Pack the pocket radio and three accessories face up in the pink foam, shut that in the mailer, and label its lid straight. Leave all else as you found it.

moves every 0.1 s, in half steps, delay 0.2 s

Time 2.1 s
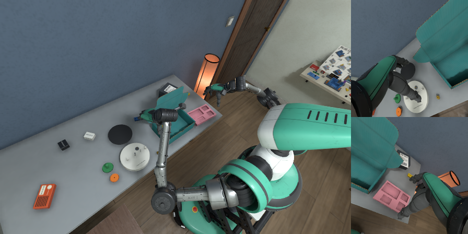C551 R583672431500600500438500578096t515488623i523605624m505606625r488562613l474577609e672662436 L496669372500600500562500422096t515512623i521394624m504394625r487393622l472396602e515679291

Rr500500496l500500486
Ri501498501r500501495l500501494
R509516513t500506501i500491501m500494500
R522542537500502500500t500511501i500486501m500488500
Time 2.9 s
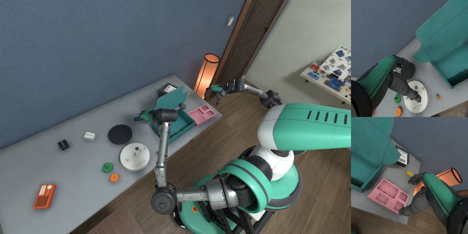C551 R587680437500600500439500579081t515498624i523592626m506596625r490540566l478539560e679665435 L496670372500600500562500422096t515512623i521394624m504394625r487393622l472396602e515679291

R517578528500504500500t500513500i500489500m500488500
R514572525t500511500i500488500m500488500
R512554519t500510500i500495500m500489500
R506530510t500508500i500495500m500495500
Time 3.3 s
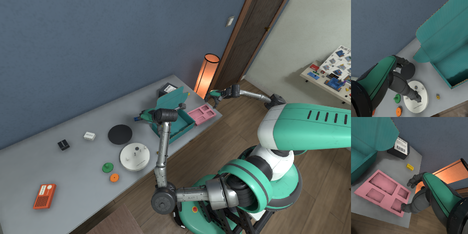C551 R591698445500600500441500581052t515512624i523579626m506581625r490540566l478539560e689670432 L496670372500600500563500422096t515512623i521394624m504394625r487393622l472396602e515679291

R504514504t500502500m500496500
Rt500499500i500499500m500499500
R500500500t500505499i500496499m500495499r500500499l501500499
Rt500502500i500499500m500499500r501500500
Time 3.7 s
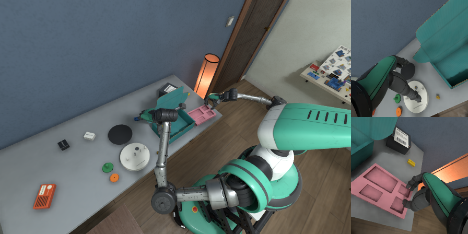C551 R593706448500600500441500581033t515523624i523571626m506571625r490540566l478539560e692671431 L496670372500600500562500422096t515512623i521394624m504394625r487393622l472396602e515679291

Rt500505499i500497499m500498499r500500499
Rt500499500i500501500m500502500r500500501
hold
R500514500500502500500
R501536499500504500500
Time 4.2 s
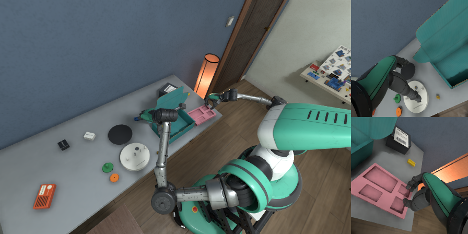C551 R593706448500600500441500581027t515526624i523568625m506568625r490540566l479539559e692671431 L496670372500600500563500422096t515512623i521394624m504394625r487393622l472396602e515679291

R501546499
R503540500
R503532500
R501528499
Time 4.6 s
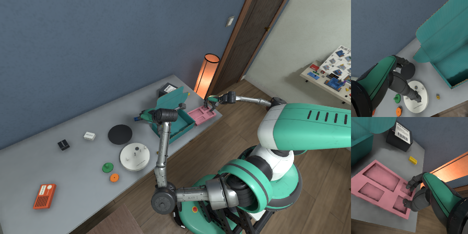C551 R593712448500600500443500582030t515524624i523569625m506570625r490540567l479539559e692673430 L496670372500600500563500422096t515512623i521394624m504394625r487393622l472396602e515679291

R499520499
hold
hold
hold
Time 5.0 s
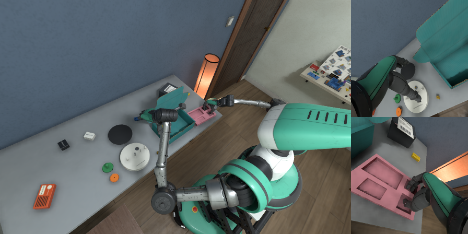C551 R593718448500600500443500582030t515524624i523569625m506570625r490540567l479539559e693675429 L496670372500600500563500422096t515512623i521394624m504394625r487393622l472396602e515679291

Rt500504500i500496500m500496500
hold
Rm500496500
Rt500503500i500496500m500496500
Rt500503500i500496500m500496500
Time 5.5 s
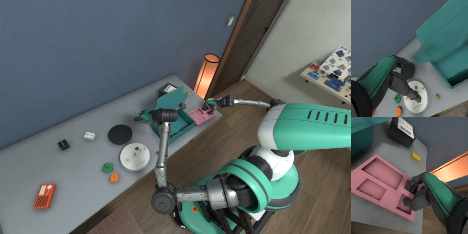C551 R593718448500600500443500582024t515527624i523566625m506566625r490540567l479539559e693675429 L496670372500600500563500422096t515512623i521394624m504394625r487393622l472396602e515679291

Ri500496500m500496500
Rt500503500i500495500m500496500
Rt500503500m500496500
Rt500503500i500495500m500496500
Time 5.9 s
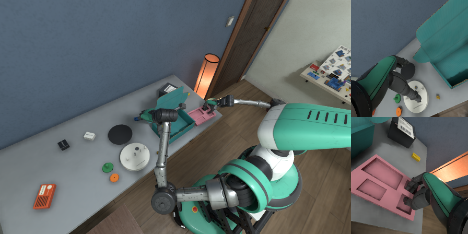C551 R593718448500600500443500582017t515530624i524563625m506562625r490540567l479539559e693675429 L496670372500600500563500422096t515512623i521394624m504394625r487393622l472396602e515679291

Rt500499500i500495500m500501500
Rt500502499i500499499m500499499r500500499
Rt500507498i499498499m500497499r500500497l500500499
Rt501509498l500500497
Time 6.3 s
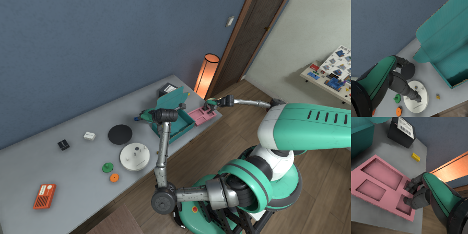C551 R593718448500600500443500582015t515529624i524558626m506560625r490540567l479539559e693675429 L496670372500600500563500422096t515512623i521394624m504394625r487393622l472396602e515679291

Rr500500497
R501502501m500497499r500500497l501500497
Ri500497499r500500497
Rr500500497l500501498
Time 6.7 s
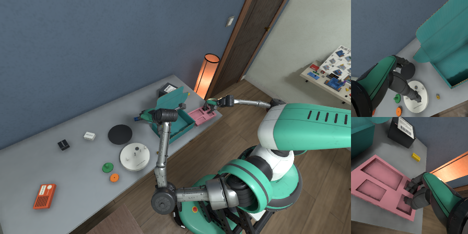C551 R593718448500600500443500582013t515531624i523559625m506559625r490540563l479539557e693675429 L496669372500600500563500422096t515512623i521394624m504394625r487393622l472396602e515679291

R501490501
R500470500r500501498l500501498
R500444506496500496500
R502426511491498492500
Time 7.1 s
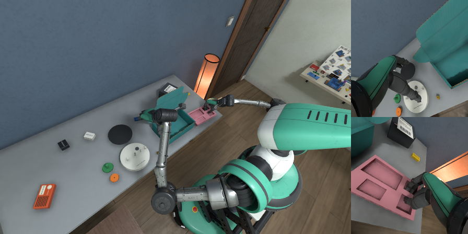C551 R593717448500600500443500582012t515532624i524559625m506559625r490540560l479540554e693675429 L496670372500600500562500422096t515512623i521394624m504394625r487393622l472396602e515679291

R492416509485492489500r499501498l500501499
R479412500481488488500
R457422482484484488500
R438440464488480489500
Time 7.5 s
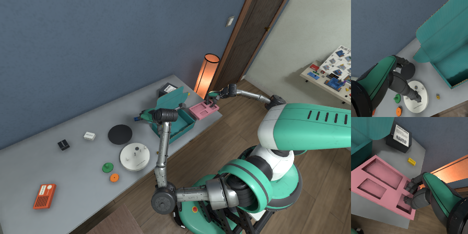C551 R592701449506599492440510579012t516532624i524559625m506559625r490541558l479541553e689670432 L496669372499600500563500422096t515512623i521394624m504394625r487393622l472396602e515679291

R425462449493482493500
R421476442496484496500
R421486439500486500500
R423494437503490503500 L501498499
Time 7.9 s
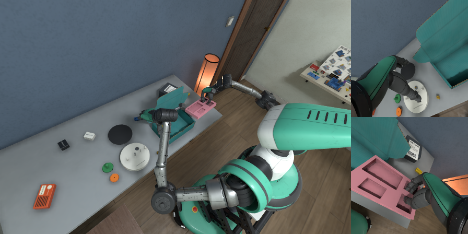C551 R579689440515598485431521570012t516532624i524559625m506559625r490541558l478541552e671667435 L496670372499600499563500422096t515512623i521394624m504394625r487393622l472396602e515679291

R423502437502492506500
R423508437504496507500t500505499m500497498r500501500
R423514437508500509500
R424520439512506513500e435512475
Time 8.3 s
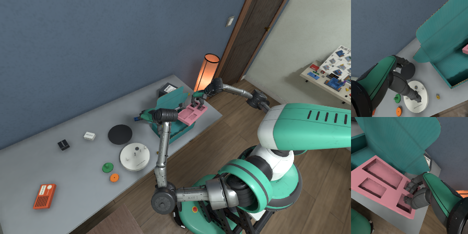C551 R564688428515598487426520565011t516532624i524559625m506559625r490541558l478541552e654665434 L496669372499600499562500422096t515512623i521394624m504394625r487393622l472396602e515679291

R435524448513512515500e446516476
R451526460513518515500e459514478
R469520477511516512500
R484512488507510507500
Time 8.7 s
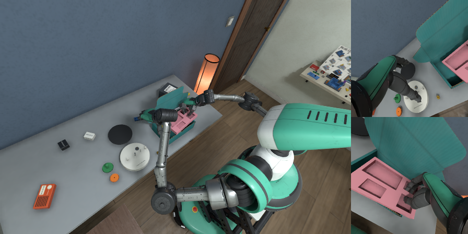C551 R546693415505600495429507570011t516532624i524559625m506558624r490542558l478541552e640667429 L496670372500600499563500422096t515512623i521394624m504394625r487393622l472396602e515679291

R493506493504504504500
hold
R500500500
Rt500506498
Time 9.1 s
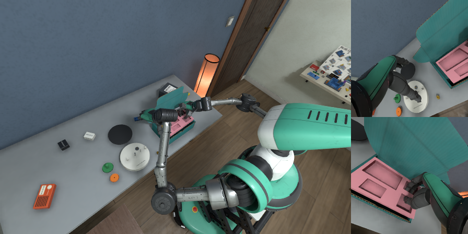C551 R542696412500600500433500575011t516532624i524559625m506558624r490542558l478541552e636668426 L496669372500600500562500422096t515512623i521394624m504394625r487393622l472396602e515678291

hold
hold
R495514512494502502500
R489530523491502505500
R490540519493500504500
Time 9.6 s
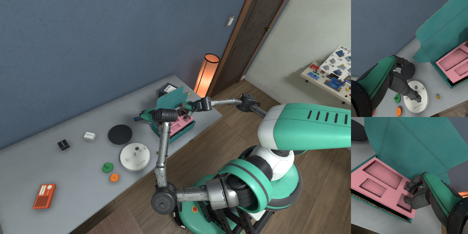C551 R542696412500600500433500575011t516532624i524559625m506558624r490542558l478541552e636669426 L496669372500600500563500422096t515512623i521394624m504394625r487393622l472396602e515678291

R495544507
R499548501
R500548500
R499544501
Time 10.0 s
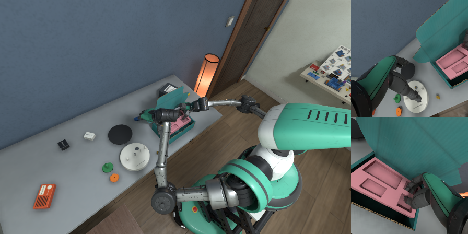C551 R540704416498600495434502575011t516533624i524559625m506558624r490542558l478541552e638672426 L496669372500600499563500422096t515512623i521394624m504394625r487393622l472396602e515678291

R497536505
R497530505
R498524504
R499516501
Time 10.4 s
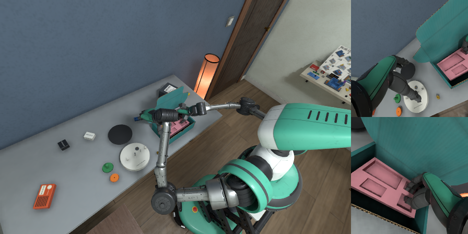C551 R540713416498600495434502575010t516533624i524559625m506558624r490542558l478541552e639676425 L496669372500600500563500422096t515512623i521394624m504394625r487393622l472396602e515678291

R500512500e502514496
Re500512497
hold
R500504500
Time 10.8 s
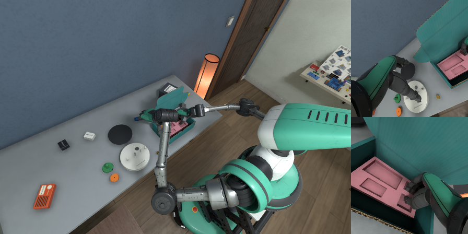C551 R539718417498600496434502575011t515532624i524558625m506558624r490542558l478541552e639678425 L496669372500600500563500422096t515512623i521394624m504394625r487393622l472396602e515678291

hold
Rt500505499m500498500
Rt500502500i500499500m500499500
Rt500500499i500501500m500501500
Rt500499500i500502500m500502500
Rt500499500i500503500m500503500
Rt500499500i500504500m500503500
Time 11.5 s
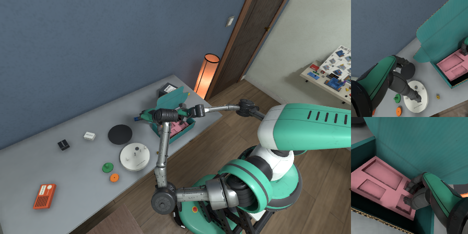C551 R539718417497600496434502575013t515530624i524558625m506558624r490542558l478541552e639679425 L496669372500600500562500422096t515512623i521394624m504394625r487393622l472396602e515679291

Rt500496500i500508501m500507501r500500501l500499501
Rt500494500i500509501m500509501r500500503l500498504
Rt500494500i500510501m500509501r500500504l500499503
Rt500499500i501508500m500507501r500500504l500500503
Ri501506500m500505501r500500502l500500503
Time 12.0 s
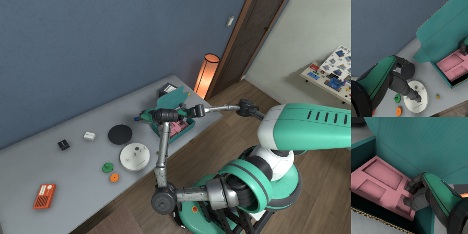C551 R539718417497600495434502575023t515526624i523564625m506564624r490542559l478540554e639679425 L496669372500600500562500422096t515512623i521394624m504394625r487393622l472396602e515679291

Rr500500502
Ri500502501m500504502r500500502l501500503
Ri500500501m500503502l501500503
Ri500499501r500499501l501499503
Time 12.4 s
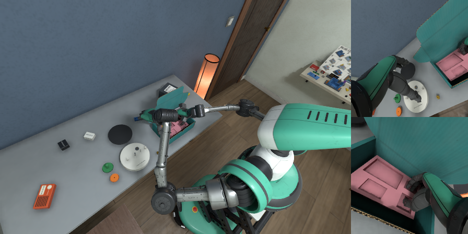C551 R539718417497600496434502575030t515525624i524572625m506569624r490542563l478540558e639679425 L496669372500600500563500422096t515512623i521394624m504394625r487393622l472396602e515679291

R501502501i500498500m500502501r500499501l501499503
R501486501i500497500m500502502
R501468501r500499501l500500501
R506448495i500498499m500499500
R514434485i500499500m500497499l500500499
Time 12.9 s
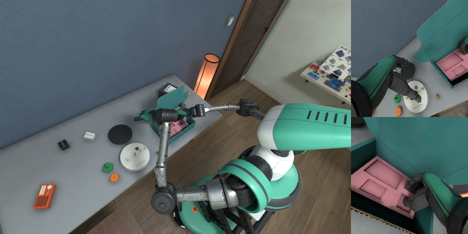C551 R539717417498600496434502575030t515525624i524570626m506571626r490541565l479539561e639678425 L496669372500600500563500422096t515512623i521394624m504394625r487393622l472396602e515679291

R517426480i500499500l500500498
R517432480m500498499
R511458488
hold
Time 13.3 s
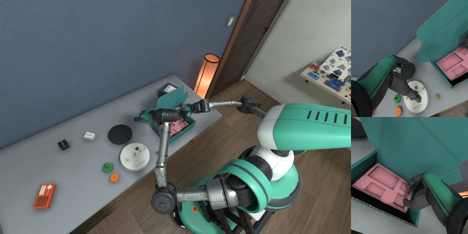C551 R542702414497600496434502575028t515525624i524568626m506569626r490540566l479539560e639673427 L496669372500600500562500422096t515512623i521394624m504394625r487393622l472396602e515679291

hold
hold
Rt498490500i497494500m498493500
Rt496478500
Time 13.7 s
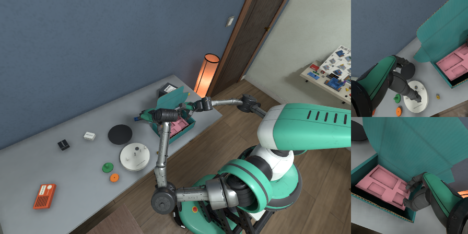C551 R543698413498600495434502575027t515525624i524568626m506568625r490540566l479539560e638670427 L496669372500600500562500422096t515512623i521394624m504394625r487393622l472396602e515679291

Ri498494500
Rt498486500
hold
hold
